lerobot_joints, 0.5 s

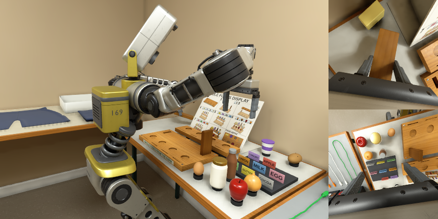R joints 6 114 17 118 -57 98 -148, 303 -354 284, 0 0 -100, 0 100 0, 110. L joints 99 53 -108 78 -76 66 -21, 553 312 92, 20 -19 -96, -69 -73 0, 55. Torso joints 339. Base. Camera -331 -823 462, 53 81 -24, 84 -54 3
{"right_j1.pos": 6.4, "right_j2.pos": 114.2, "right_j3.pos": 17.1, "right_j4.pos": 117.7, "right_j5.pos": -57.4, "right_j6.pos": 98.1, "right_j7.pos": -147.6, "right_grip.pos": 100, "left_j1.pos": 99.0, "left_j2.pos": 52.9, "left_j3.pos": -108.0, "left_j4.pos": 78.2, "left_j5.pos": -76.4, "left_j6.pos": 65.7, "left_j7.pos": -21.2, "left_grip.pos": 50, "t1.pos": 338.9, "forward.pos": 0.0, "left.pos": 0.0, "turn_left.pos": 0.0}

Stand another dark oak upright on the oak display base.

{"right_j1.pos": 6.4, "right_j2.pos": 114.5, "right_j3.pos": 17.4, "right_j4.pos": 117.3, "right_j5.pos": -57.0, "right_j6.pos": 98.4, "right_j7.pos": -147.8, "right_grip.pos": 100, "left_j1.pos": 107.0, "left_j2.pos": 48.3, "left_j3.pos": -113.7, "left_j4.pos": 80.8, "left_j5.pos": -77.3, "left_j6.pos": 76.2, "left_j7.pos": 5.2, "left_grip.pos": 41, "t1.pos": 335.6, "forward.pos": -0.2, "left.pos": -0.1, "turn_left.pos": 0.0}
